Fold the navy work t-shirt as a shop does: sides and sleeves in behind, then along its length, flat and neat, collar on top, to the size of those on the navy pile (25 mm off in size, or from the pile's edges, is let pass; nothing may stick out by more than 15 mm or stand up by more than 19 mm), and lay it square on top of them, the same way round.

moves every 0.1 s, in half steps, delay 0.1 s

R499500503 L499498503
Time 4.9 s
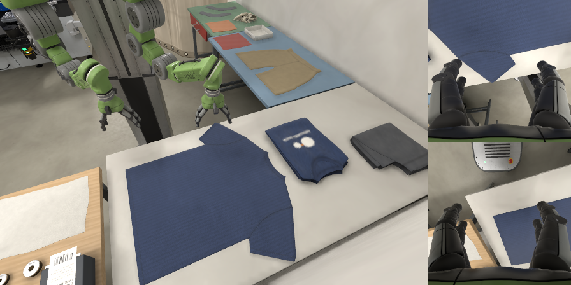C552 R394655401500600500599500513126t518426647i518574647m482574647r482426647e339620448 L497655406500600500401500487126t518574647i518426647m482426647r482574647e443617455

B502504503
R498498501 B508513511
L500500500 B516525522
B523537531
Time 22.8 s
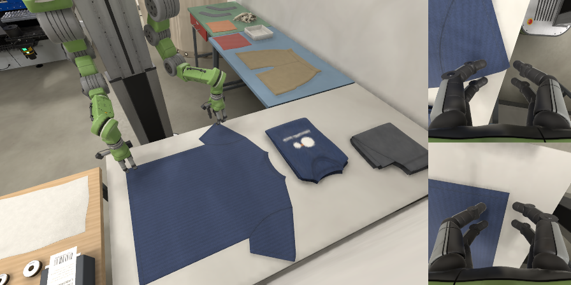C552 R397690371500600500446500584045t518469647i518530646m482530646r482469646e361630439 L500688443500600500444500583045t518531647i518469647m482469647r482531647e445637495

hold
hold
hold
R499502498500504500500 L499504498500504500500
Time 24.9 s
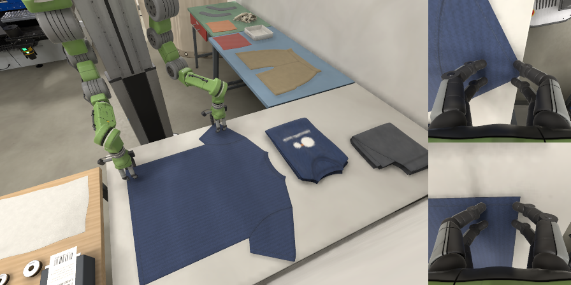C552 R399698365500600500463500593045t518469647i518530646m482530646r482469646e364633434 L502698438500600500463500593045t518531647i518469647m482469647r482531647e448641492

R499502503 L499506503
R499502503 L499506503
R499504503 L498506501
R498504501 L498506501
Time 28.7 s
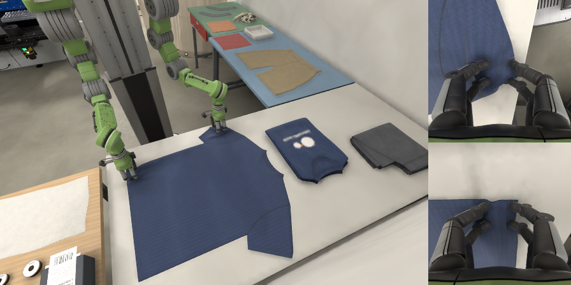C552 R399701365500600499463501593035t518474647i518525646m482525646r482474646e364634434 L503701438500600500463500593034t518525646i518475646m482475647r482525647e448641492

R499506503t500513496i500482495m500482495r500518495 Lt500489497i500516495m500516495r500484495
R499504503t500520493i500473490m500473490r500527490 L498504501t500483494i500524491m500525491r500476491
Rm500479492r500521492 Lt500482493i500526489m500526489r500474489
R498502501t500507498i500491497m500491497r500510497 L501502502t500488496i500516494m500516494r500484494
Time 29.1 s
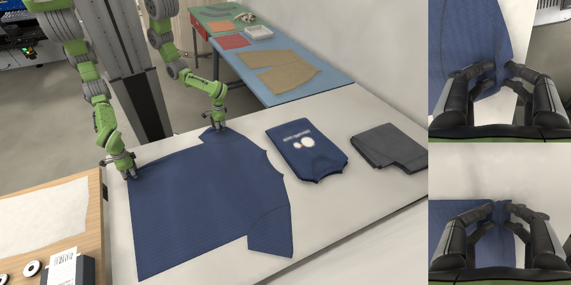C552 R399701365500600500463500593005t518488643i518509642m482510642r482490642e364635434 L502701438500600500463500593004t518512642i518492640m482491641r482508641e448641492

Rt500503500i500497500m500496500r500504500 L499502503t500496500i500504500m500507499r500493499
R499502503t500500501i500500501m500499501r500500501 L499502503t500499501i500500502m500503501r500497501
R499504503t500499502i500502502m500500502r500499502 L499504503t500501502i500498503m500500502r500500502
Rt500499502i500502502m500501502r500498502 L499506503i500497503m500499502r500501502
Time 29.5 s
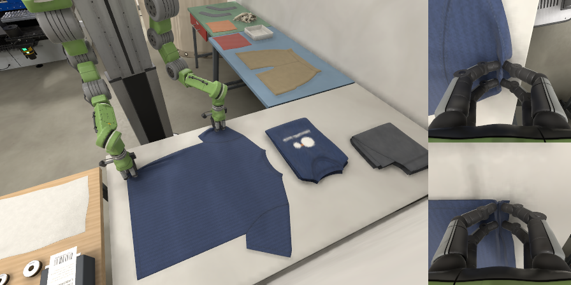C552 R399701365500600499463500593006t518488644i518510643m482511644r482490643e364634434 L502701438500600500463500593002t518510643i518493642m482492643r482508643e448641492

Rt500498502i500503502m500502501r500497502 Lt500502502i500496502m500498501r500502501
Rm500502501 Li500497502m500497502r500502501
Rt500498501i500501501 Lt500503502i500497502
Rt500497501i500502501m500502501r500497501 Lt500504502i500496502m500496502r500504502
Rt500495501i500505501m500505501r500495501 L498506501t500507502i500493502m500493502r500507502
Rt500494502i500507502m500507502r500494502 Lt500509502i500491502m500491502r500509502
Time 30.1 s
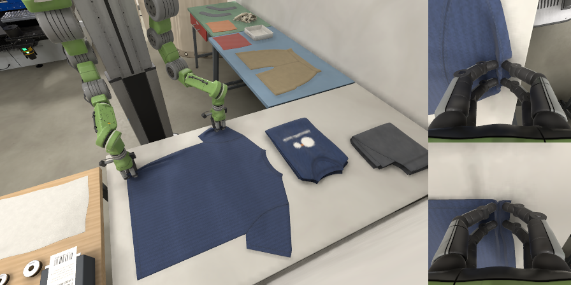C552 R399701365500600499463501593010t518487645i518513645m482513645r482487645e364634434 L502701438500600500463500593006t518511644i518489645m482489645r482511645e448641492

Rt500494502r500494502 Lt500508503m500491502r500509502
Rt500494502i500506502m500506502r500494502 Lt500507503i500492502m500492502r500508502
Rt500498501i500502501m500502501r500498501 L497506503t500503502i500497501m500497501r500503501
R499506503 Lt500499500i500504499m500504499r500496499
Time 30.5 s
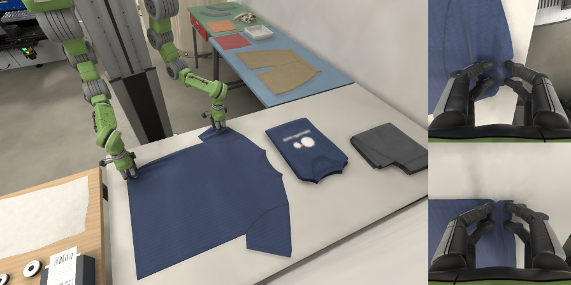C552 R399701365500600499463501593018t518483646i518517646m482517646r482483646e364634434 L502701438500600500463500593018t518516646i518482646m482482646r482518646e448641492

Rt500504499i500495499m500495499r500506499 Lt500495498i500511497m500511497r500489497
Rt500507498i500490497m500490497r500511497 L498506501t500492497i500515495m500515495r500484495
Rt500510497i500486495m500486495r500514495 Lt500491496i500515494m500515494r500485494
Rt500514494i500480491m500481491r500519491 Lt500489496i500516493m500516493r500484493
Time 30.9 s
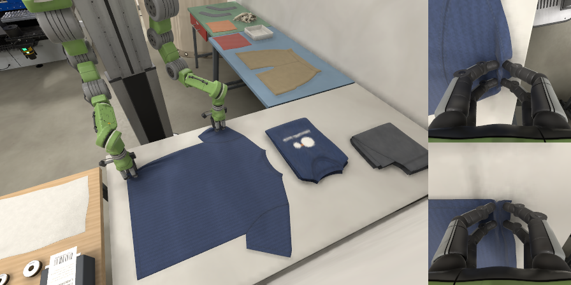C552 R399701365500600499463501593006t518488645i518510644m482511644r482490644e364635434 L502701438500600500463500593001t518510643i518493643m482492643r482508644e448641492

Rt500510496i500486494m500485494r500514494 L498504501t500493498i500511496m500513495r500487495
Rt500507498i500490496m500489496r500510496 Lt500495499i500508497m500510496r500490496
R499506503t500504499i500493498m500492498r500507498 Lt500496499i500506498m500507497r500492497
Rt500503499i500495498m500494498r500505498 L499506503t500498500i500503500m500504499r500495499
Rt500504499i500493498m500493498r500506498 Li500504499m500505499r500495498
